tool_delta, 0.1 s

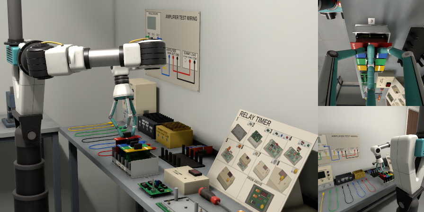R -128 546 2059, 12 96 -27, 99 -14 -5, 40, tips 0 -24 201, 20 13 200, 27 -16 165. Base. Camera 676, 0 21 98, 100 0 0

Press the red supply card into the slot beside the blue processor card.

R503498508500500500496t500502499i497497499m500500500 B500500500
